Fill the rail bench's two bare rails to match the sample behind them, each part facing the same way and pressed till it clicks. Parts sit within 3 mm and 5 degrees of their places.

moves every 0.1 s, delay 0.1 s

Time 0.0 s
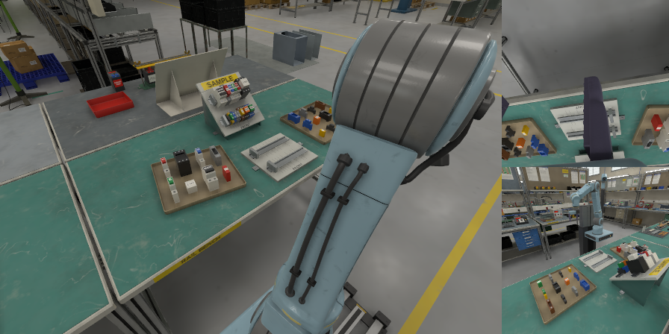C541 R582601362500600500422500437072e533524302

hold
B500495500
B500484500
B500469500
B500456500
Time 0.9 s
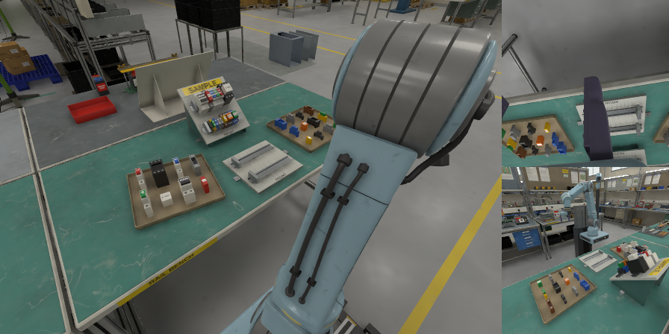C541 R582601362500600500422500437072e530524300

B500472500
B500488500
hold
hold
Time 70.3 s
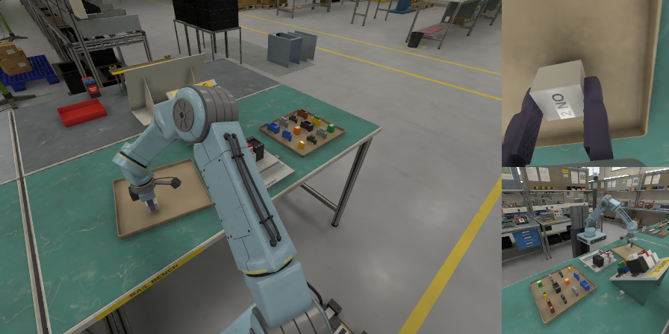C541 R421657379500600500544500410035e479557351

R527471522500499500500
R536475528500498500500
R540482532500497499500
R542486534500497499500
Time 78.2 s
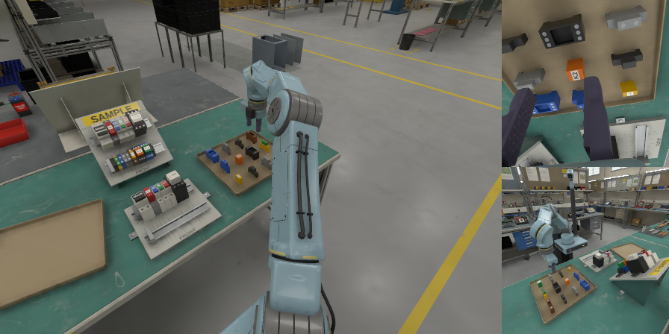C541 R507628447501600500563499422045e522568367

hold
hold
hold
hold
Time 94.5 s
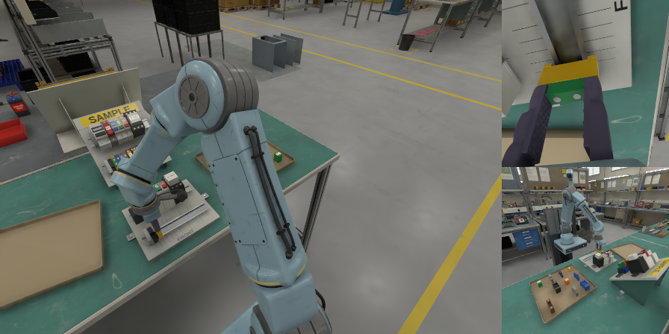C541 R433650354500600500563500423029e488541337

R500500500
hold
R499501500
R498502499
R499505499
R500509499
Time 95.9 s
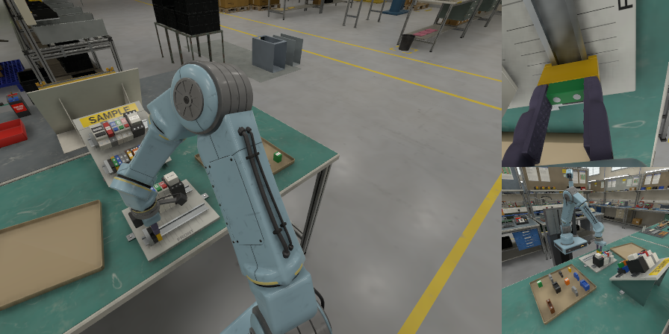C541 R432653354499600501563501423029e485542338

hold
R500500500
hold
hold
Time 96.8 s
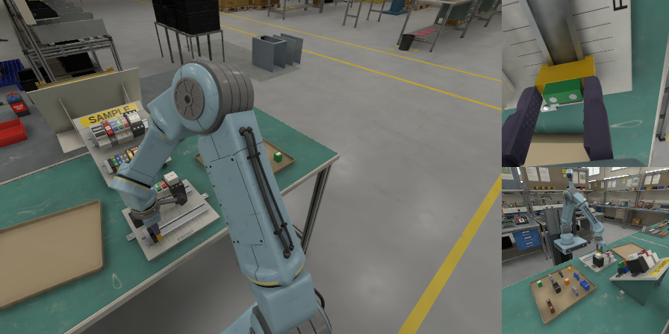C541 R433652353500600500563500423039e486542337

R507466513
R515467525
R521475535
R525484542
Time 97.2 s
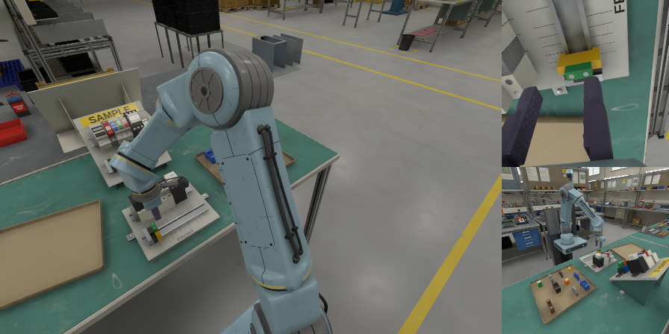C541 R436639359500600501563500423039e494537333

R527490545
R527496546
R528500548
R527502547
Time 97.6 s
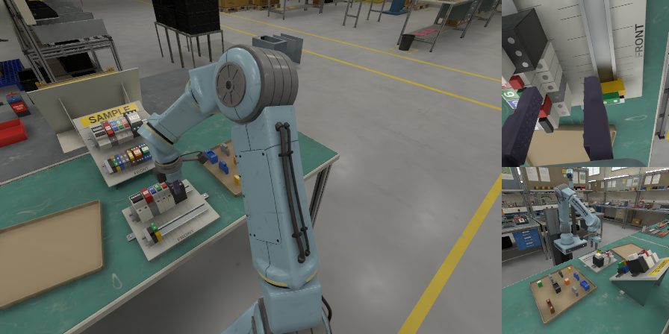C541 R448634378500600500563500423039e503538338

R527502546
R527502546
R528503547
R526506546
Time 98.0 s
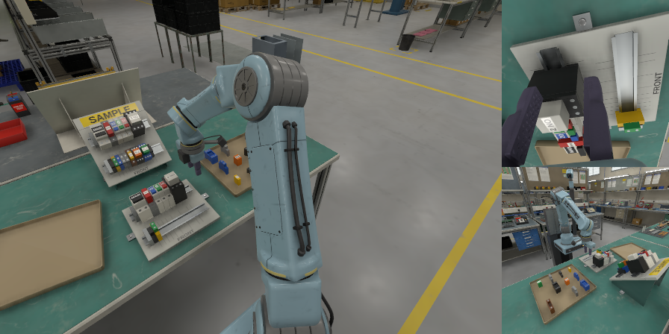C541 R460635398500600500563500423039e508544347

R526508545e513522525
R527512545
R525516541500500500500
R518522531
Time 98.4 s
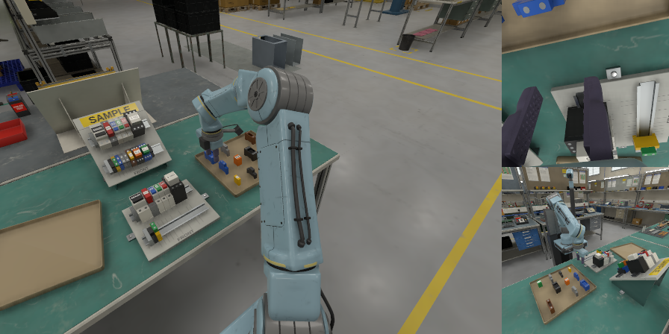C541 R472638418500600500563500423039e513553357

R512525521
R506521511
R502515504
R499507500
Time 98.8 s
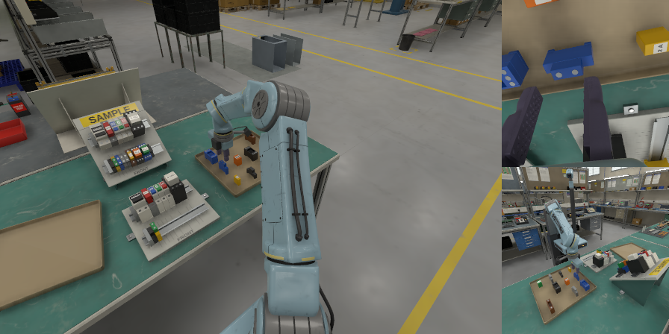C541 R478648428500600500563499423039e515562364

R499503499
hold
R500500500
R500500500
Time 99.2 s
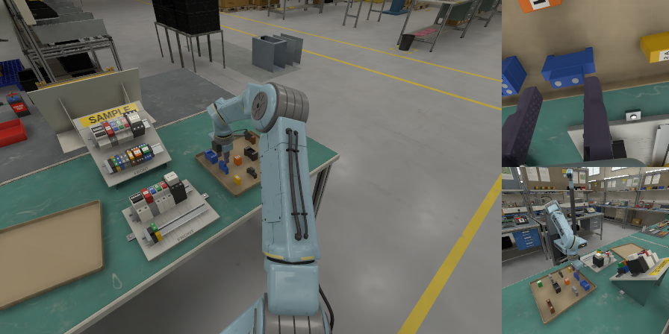C541 R478650428500600500563500423039e515563365

R500504500
R501509500
R501512500
R500511500
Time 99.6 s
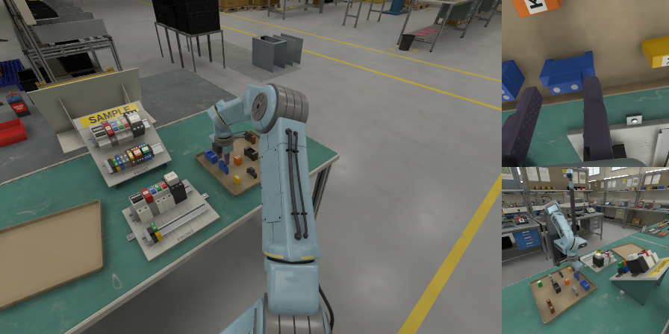C541 R478652428500600500563500423039e515564366

R499508500
R499505501500500500482
hold
R500501501
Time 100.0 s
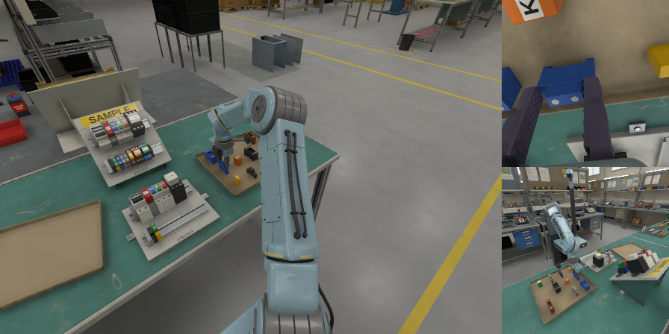C541 R478655428500600500563500423036e515565367

hold
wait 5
R500501500
hold
hold
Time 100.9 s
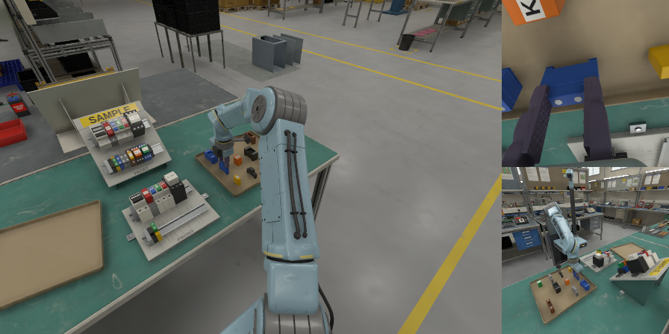C541 R477656428500600500563500423029e515566367

R500495500
R499488499
R495480490
R490477479
R486481467
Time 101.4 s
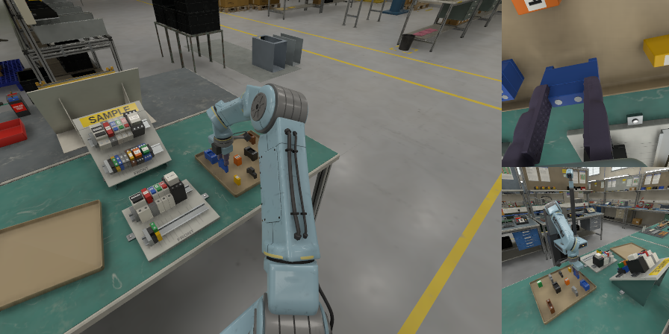C541 R477651426500600500563500423029e514562365

R483485458
R483489453
R484491451
R483493451
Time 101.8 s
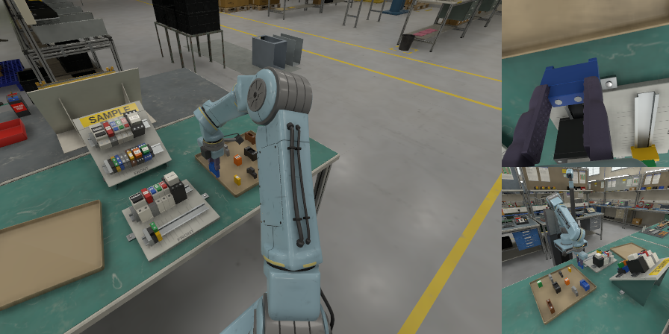C541 R470644410500600500563500423029e513551355

R481494453e494482478
R478495453
R476495454
R472496456
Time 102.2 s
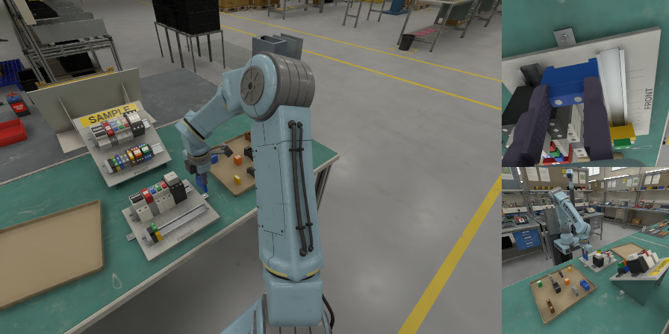C541 R462641389500600500563500423029e509542344

R470498458
R469502460
R470505463
R473510467
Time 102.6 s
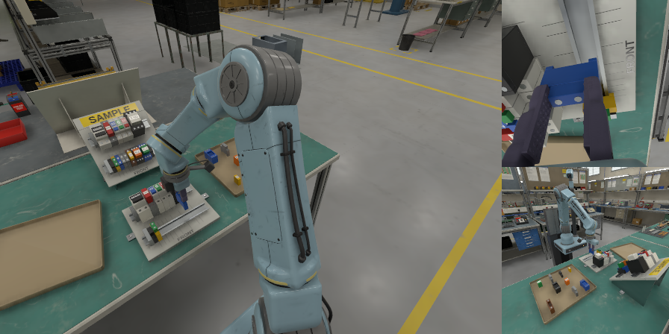C541 R449641371500600500563500423029e502538337

R477513472
R483516480
R488517487
R492514493
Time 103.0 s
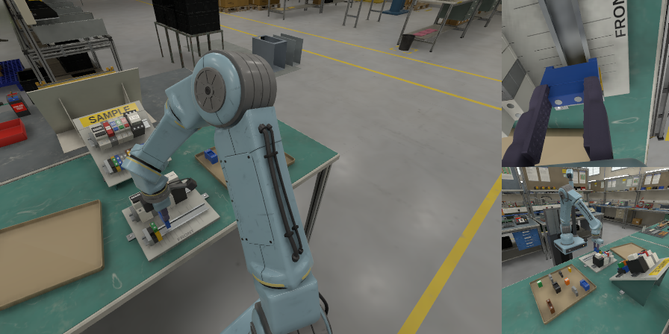C541 R439646359500600500563500423029e493539336

R495509496
R498505499
hold
hold
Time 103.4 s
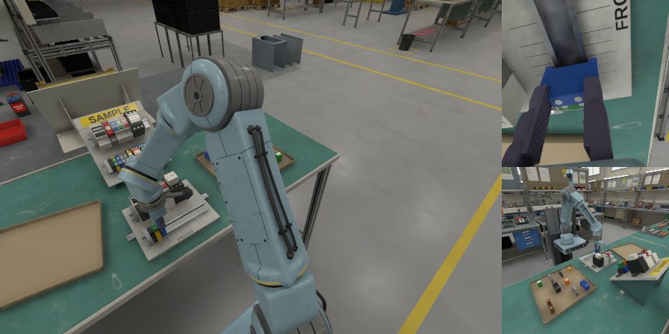C541 R436651356500600500563500423029e490541337

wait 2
R499501499
R497502498
R498506498
R499509500
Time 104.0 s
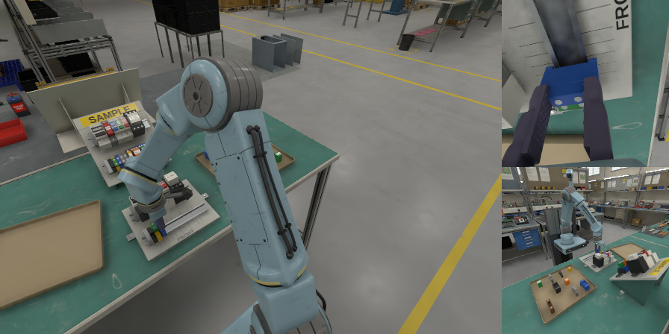C541 R436651356500600500563500423029e489541337

R500510500
R501509500
R501509500
R501509500500501499500
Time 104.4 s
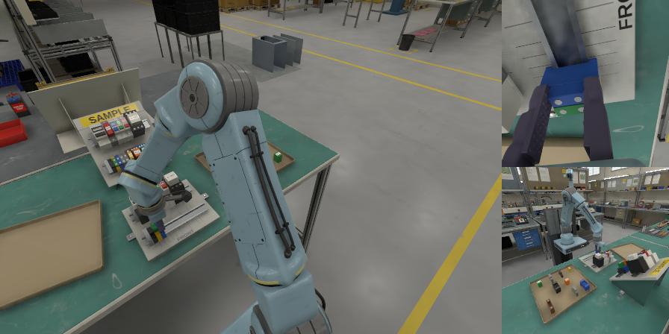C541 R435653356500600501563501423029e487542338

hold
hold
R501505500
R501502500499500499510
